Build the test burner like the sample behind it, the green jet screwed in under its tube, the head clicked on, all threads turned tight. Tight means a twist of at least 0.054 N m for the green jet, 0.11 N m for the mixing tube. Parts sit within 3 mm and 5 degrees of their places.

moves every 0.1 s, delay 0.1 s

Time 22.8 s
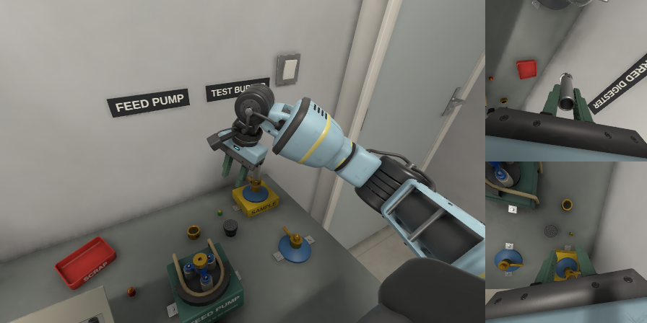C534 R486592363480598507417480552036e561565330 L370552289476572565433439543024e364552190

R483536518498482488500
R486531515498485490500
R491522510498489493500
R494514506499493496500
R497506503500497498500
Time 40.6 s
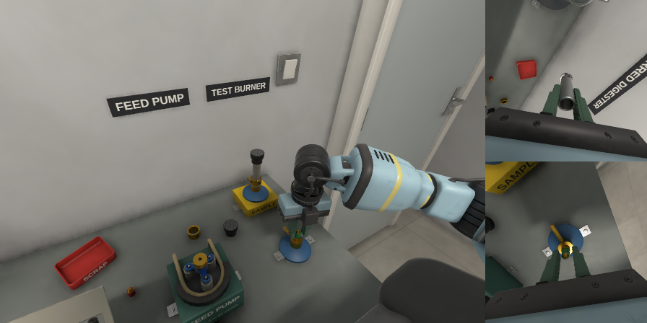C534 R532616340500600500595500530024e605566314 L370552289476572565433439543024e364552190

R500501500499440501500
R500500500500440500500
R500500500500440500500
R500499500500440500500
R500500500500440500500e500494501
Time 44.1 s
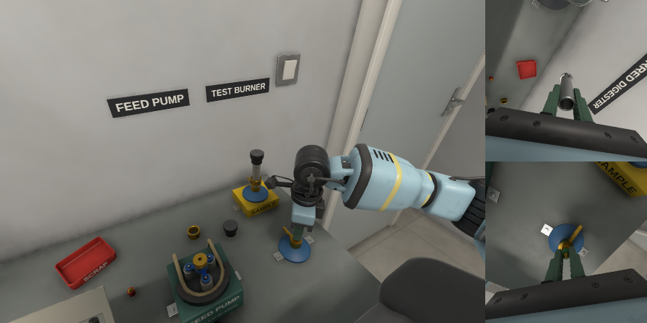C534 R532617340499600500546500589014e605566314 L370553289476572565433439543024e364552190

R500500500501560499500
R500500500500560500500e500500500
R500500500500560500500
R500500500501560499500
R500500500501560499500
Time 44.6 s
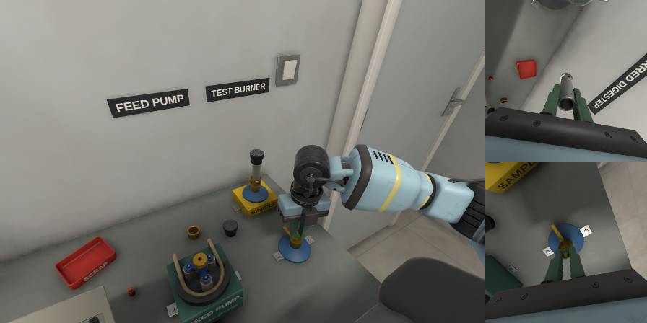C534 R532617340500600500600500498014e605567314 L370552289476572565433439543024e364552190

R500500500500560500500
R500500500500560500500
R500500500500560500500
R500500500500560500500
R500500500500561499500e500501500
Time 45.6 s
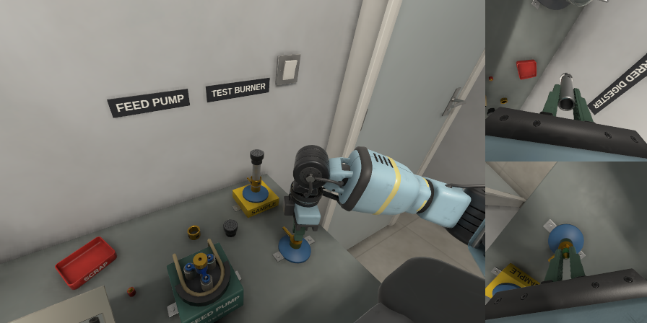C534 R532617340500600500498500400014e604570313 L370553290476572565433439543024e364552190

hold
R500500500500500499510
hold
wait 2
R500500500500497500500
R500500500500478501500
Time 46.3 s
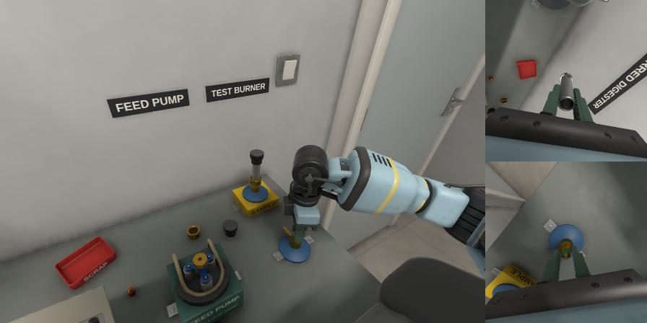C534 R532617340501600500498500400024e604570313 L370553290476572565433439543024e364552190

R500500500500456501500
R500500500500445500500
R500500500500443500500
R500500500500443500500
R500500500500442500500
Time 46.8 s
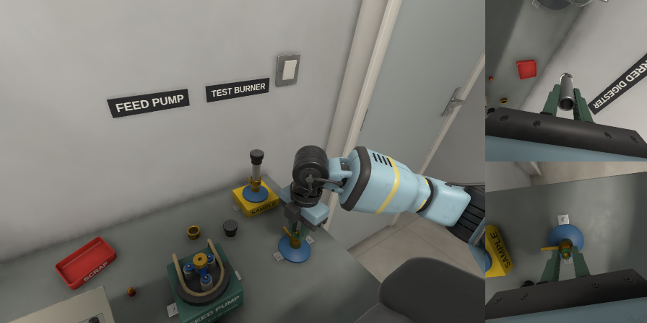C534 R532617340500600500566500425024e604569313 L370553290476572565433439543024e364552190

R501500500500442500500
R501500500499442500500
R500500500499443500500
R499500500500443500500
R500500500500442501500e502494501
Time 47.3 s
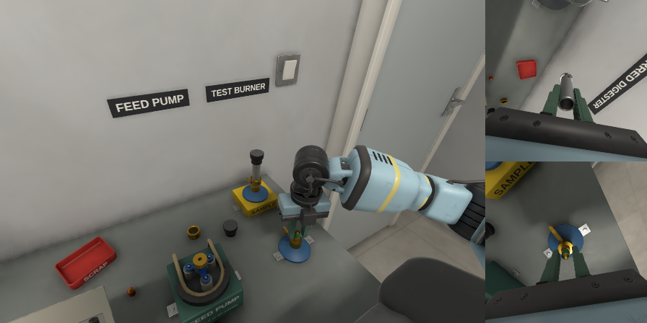C534 R532617340500600500597500522024e604568314 L370553290476572565433439543024e364552190

R500500500499442501500
R500499500500442500500
R500499500500443500500
R500500500500443500500
R500500500500442500500
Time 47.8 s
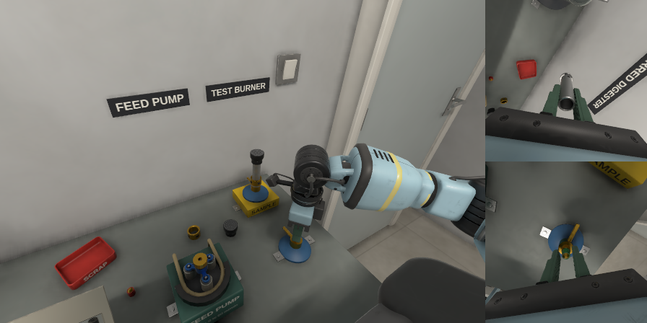C534 R532616340500600500527500596024e605565314 L370552289476572565433439543024e364552190

R500500500500442500500
R500500500499442500500
R501500500499443500500e501494501
R500500500500445500476
R500500500500463500500
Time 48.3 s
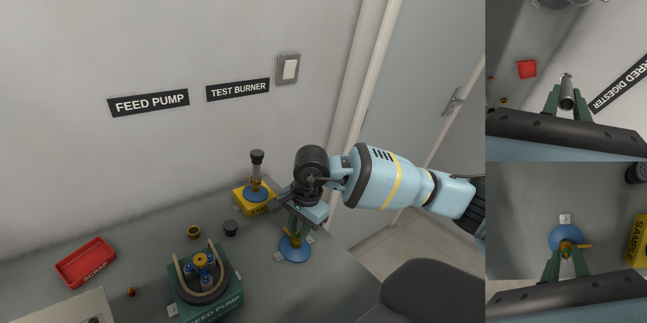C534 R532617340500600500429500570024e605564314 L370552289476572565433439543024e364552190

hold
hold
R500500500500503500500
R500500500500522500500
R500500500500545500500
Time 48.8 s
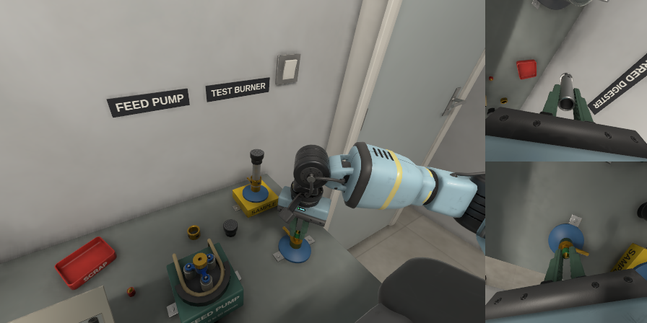C534 R532617340500600500410500545014e605563314 L370552289476572565433439543024e364552190

R500500500500557500500
R500500500500560500500
R500500500500561500500
R500500500500560500500
R500500500501560500500
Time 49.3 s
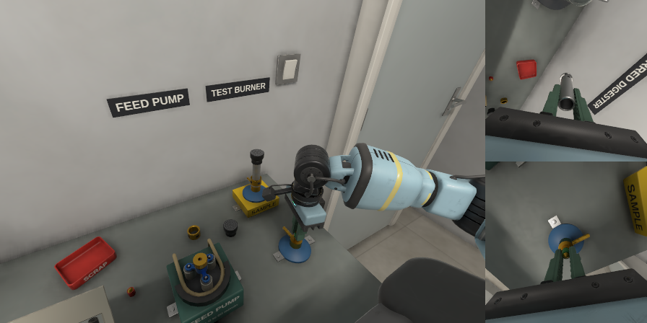C534 R532617340500600500499500600014e605565314 L370552289476572565433439543024e364552190

R500500500501558500500e499500500
R500500500500545500500
R500500501500530500500
R500500500500523500500
R500500500500520500500
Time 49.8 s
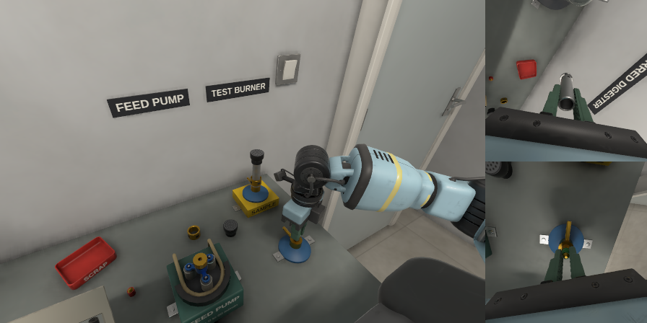C534 R532617340500600500572500569014e605566314 L370552289476572565433439543024e364552190

R500500500500513500500
hold
hold
R500500500500501499514
hold
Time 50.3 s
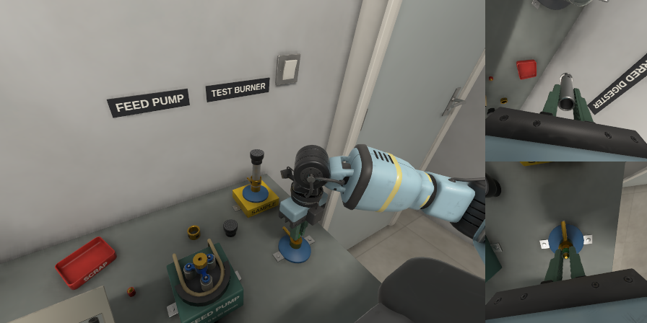C534 R532617340500600500582500558014e605566314 L370552289476572565433439543024e364552190

hold
hold
R500500500500500501505
R500497500500498501500
R499492500500496500515
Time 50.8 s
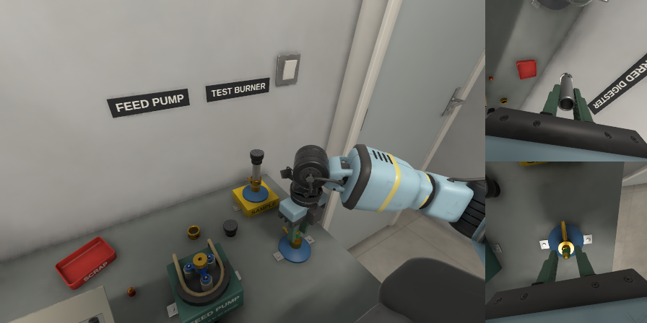C534 R532617340500600500582500557033e605566314 L370552289476572565433439543024e364552190

R494483501500493502500
R487477502499489504512
R476473505499484507500
R466472508499481510500
R458475509499480512500
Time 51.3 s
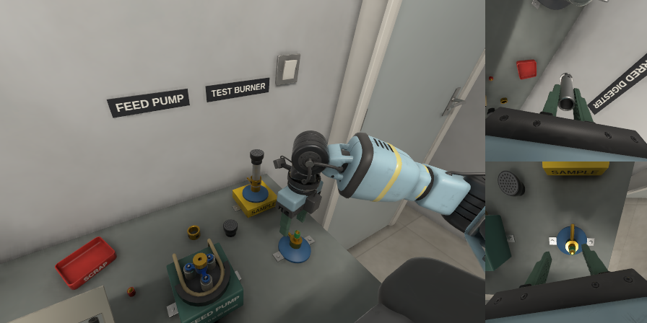C534 R524606342492600499568506573059e599565318 L370552289476572565433439543024e364552190

R453479510500480513500
R450483511501480514500
R448486511502480514500
R447492511503480515500
R447497511504480515500
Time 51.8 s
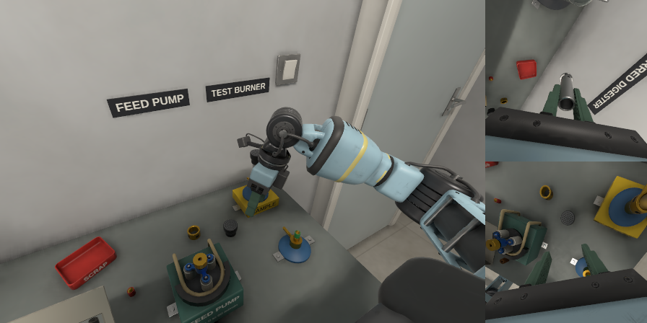C534 R501596346472596493537518591059e585568324 L370552289476572565433439543024e364552190

R449506511505481515500
R452515510506482515500
R459526508507482515500
R465533507507483516500
R475536505507485515500
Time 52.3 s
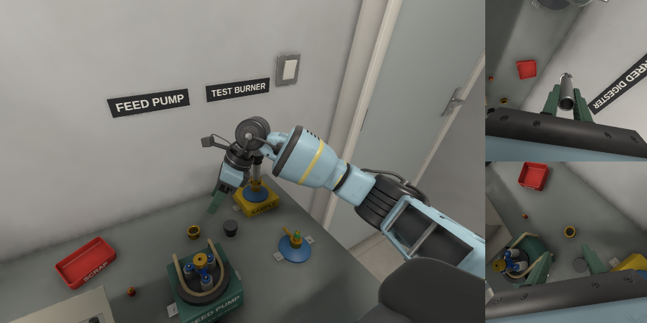C534 R472603352449585486494512599059e567577325 L370552289476572565433439543024e364552190

R483535502507487512500
R491528501506491509500
R495518500504495506500
R499509500502498503500
hold
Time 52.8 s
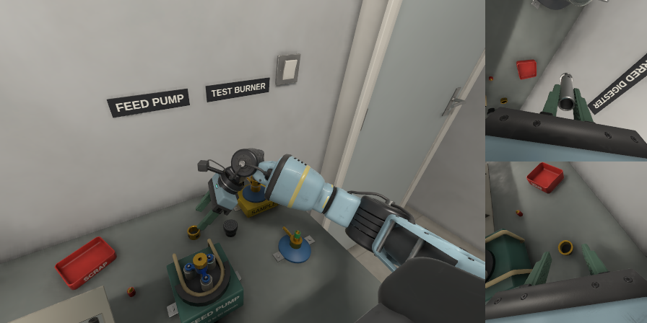C534 R465617353437576483475500597059e565585322 L370552289476572565433439543024e364552190

hold
R500500500500500500500
hold
R498503499
R496507498
R493514496
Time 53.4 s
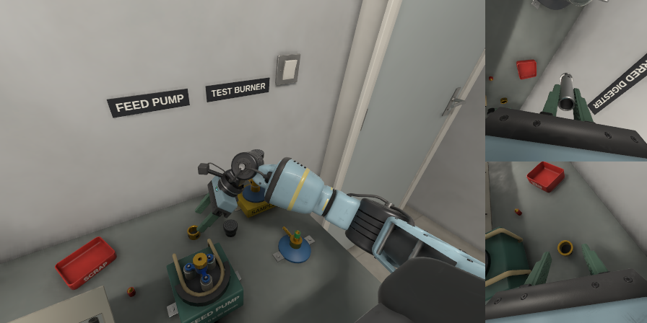C534 R465618352437576483475500597059e565585321 L370552289476572565433439543024e364552190

R490520495500500500494
R490521495
R491518497500500500492
R494511498
R497506499
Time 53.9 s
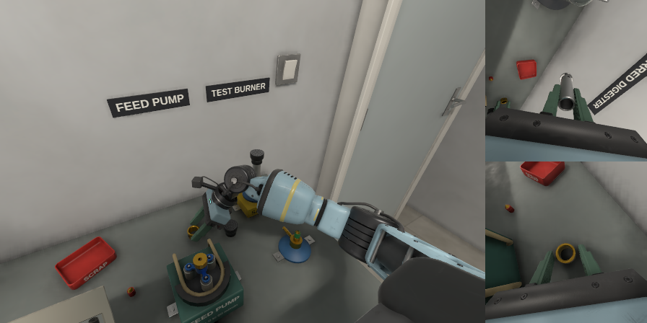C534 R460627350437576483474500597047e561589319 L370552289476572565433439543024e364552190

hold
R500501500
R500500500500500500484
hold
hold
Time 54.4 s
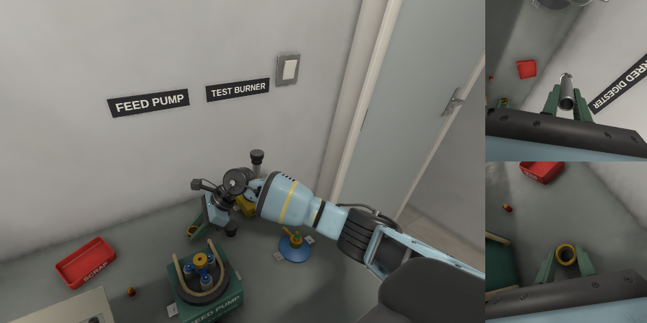C534 R459628350437576483474500597036e561590319 L370552289476572565433439543024e364552190

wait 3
R501496500
R501490500500501499500
R503480501500505499500
R507472502500508499500
R511463503500511498500
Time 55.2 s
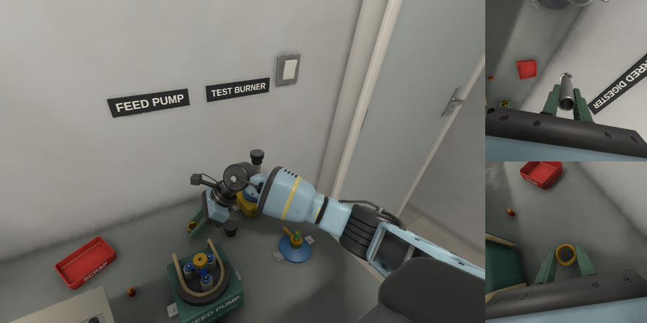C534 R461622350437576486479500598036e562588320 L370552289476572565433439543024e364552190

R514457503500515497500
R517454504500517497500
R519455504500517498500
R520455505500518499500
R520455504500518499500
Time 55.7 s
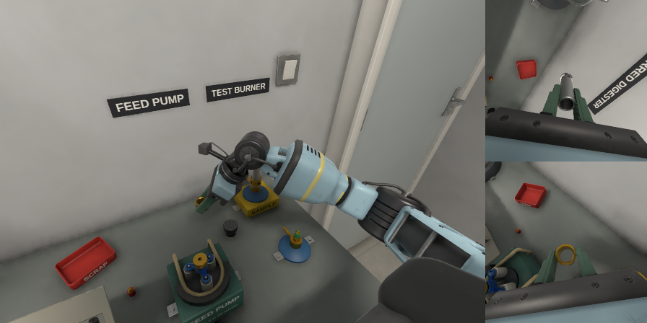C534 R469599352439579504508500600036e571579323 L370552289476572565433439543024e364552190

R520454504500518499500
R520454504500518500500
R521454505501518501500
R521454504501518501500
R521454504501518501500
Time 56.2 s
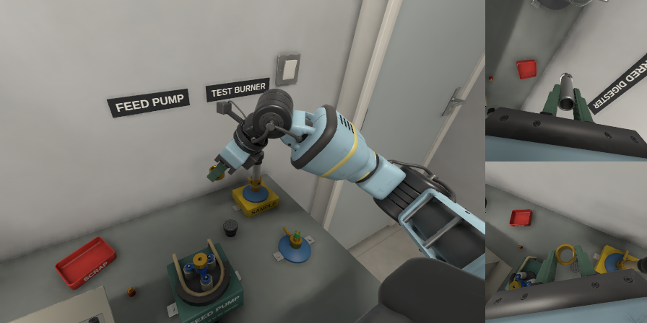C534 R480575355444579526541499591036e578569326 L370552289476572565433439543024e364552190

R521455504501517502500
R519461504501516502500
R516467503501513502500
R511477502501509502500
R507486501501505501500
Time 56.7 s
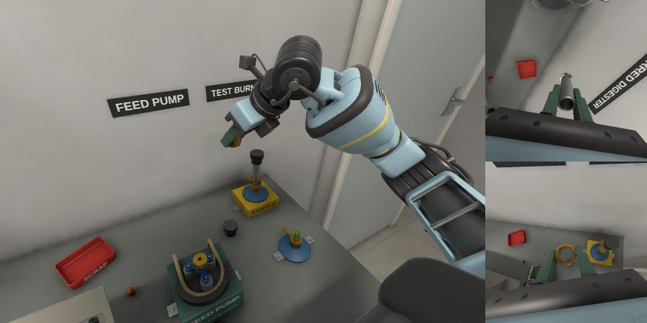C534 R491553357451576543566500575036e580558328 L370552289476572565433439543024e364552190

R503493500500503501500
R501498500500501500500
hold
hold
hold
B500498500
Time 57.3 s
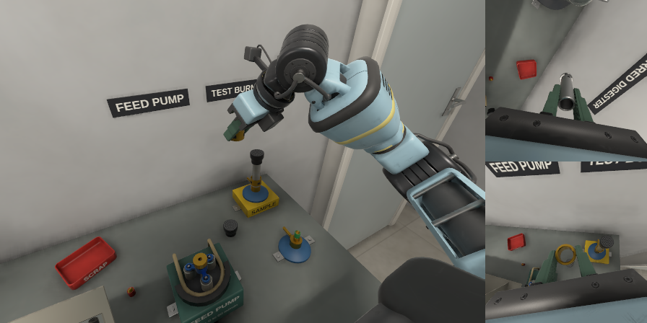C534 R492552357452576544568500574036e580557328 L370552289476572565433439543024e364552190

B499494499
B498489498
B497484497
B497479497
B497476497
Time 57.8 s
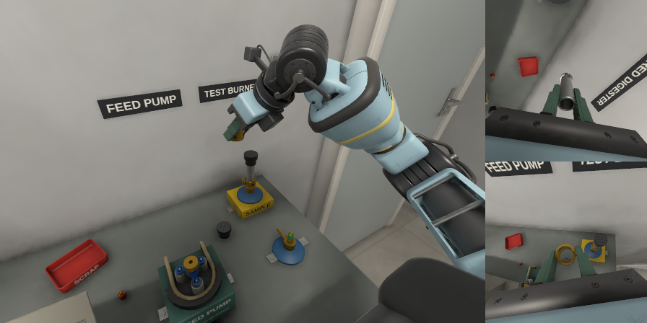C534 R492552357452576544567500574036e580557328 L370552289476572565433439543024e364552190

B496473496
B495469496
B495467495
B495465495
B495464495
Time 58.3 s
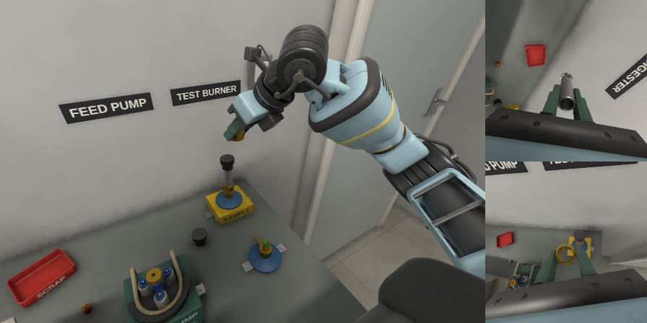C534 R492552357452576544567500574036e579557328 L370552289476572565433439543024e364552190

B495463495
B495462494
B494462494
B494463495
B495465495
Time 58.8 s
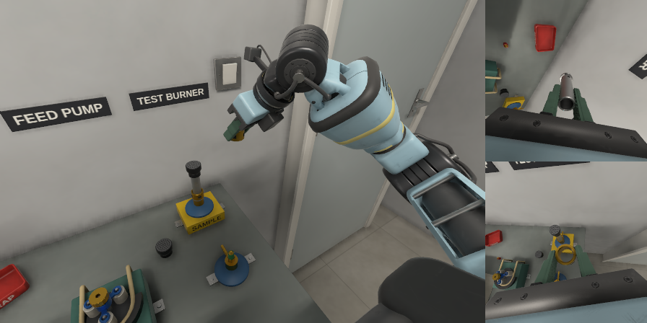C534 R491552357452576544567500574036e579557328 L370552289476572565433439543024e364552190

B495468495
B496471496
B496473496
B497476497
B497480497
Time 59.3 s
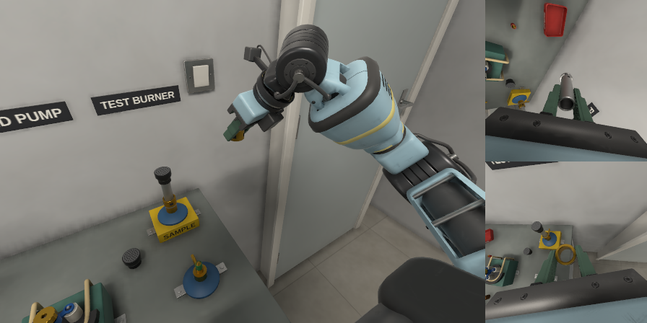C534 R491552357452576544567500574036e579557328 L370552289476572565433439543024e364552190

B498485498
B498489498
B499494499
hold
hold
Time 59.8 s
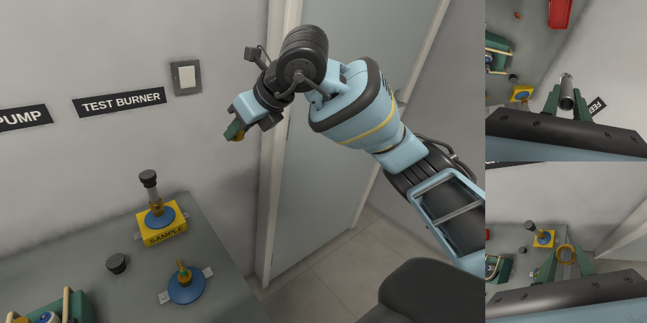C534 R491552357452576544567500574036e579557328 L370552289476572565433439543024e364552190

hold
hold
hold
L503496499499504501500
L506491498498508503500
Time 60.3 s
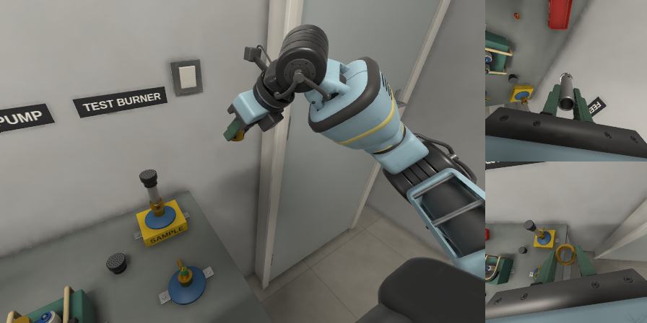C534 R491552357452576544567500574036e579557328 L370552289477573565435439545024e364551190

L513483498495516507500
L521478498492524510500
L531474499490530513500
L538474501488533515500
L544478504488533516500
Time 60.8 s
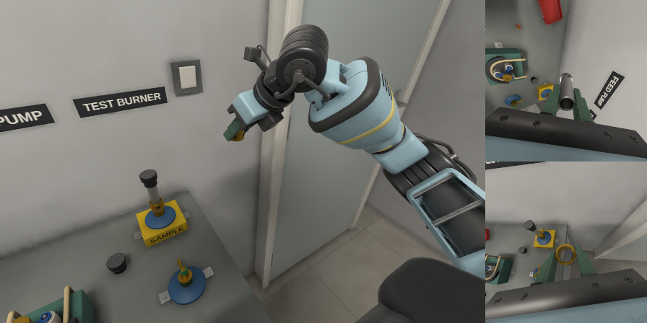C534 R492552357452576544567500574036e580557328 L383541289491580560475440576024e365545200

L547485507488529516500e510477539
L549494510489524515500e512471534
L549500512490519513500e514466529
L548507513491514511500e515467525
L546512515492510509500e519473530
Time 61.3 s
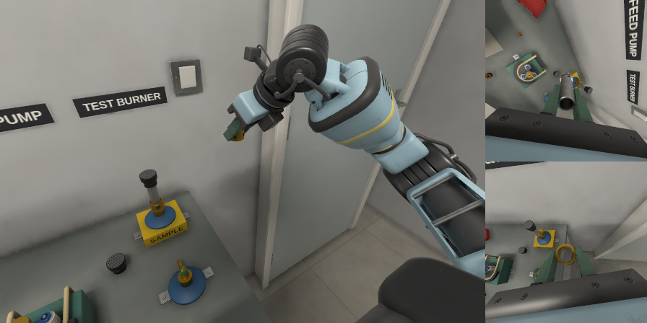C534 R492552357452576544567500574036e579557328 L409538294492589545524457587024e372529218

L545516516493506507500e522477532
L544520517493503506500e524481533
L542522516493500504500e526487534
L540526516493497503500
L539528516494494501500e528495532
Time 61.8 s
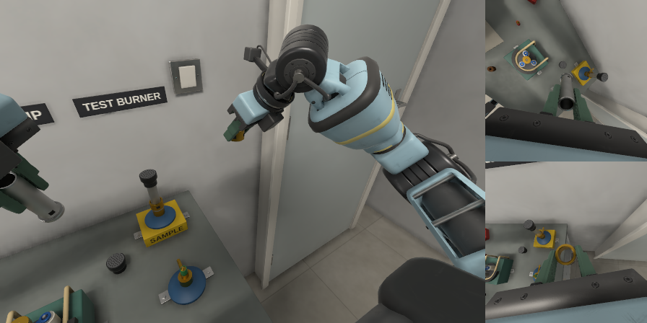C534 R491552357452576544567500574036e579557328 L430548302485593534532472590024e382521232

L537533515494492499500e530494530
L535532515494490498500
L533535514493487497500
L531536513494484495500
L529541512494482493500
